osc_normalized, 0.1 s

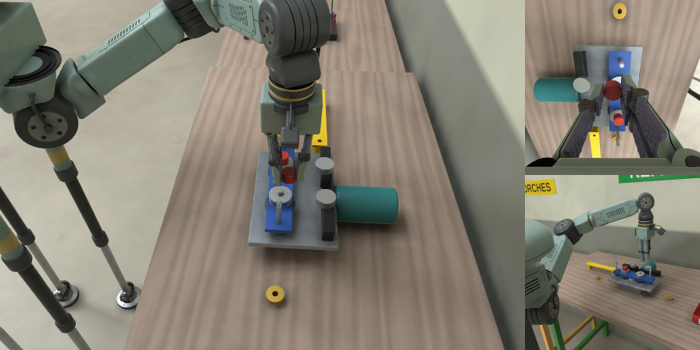R 710 -153 189, 1 0 -100, -100 0 -1, 23. Base. Camera 708 -646 670, -6 70 -71, 100 7 -1

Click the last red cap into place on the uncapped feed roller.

[-0.030, 0.045, -0.068, 0.000, 0.000, 0.000, 0.77, 0.000, 0.000, 0.000]
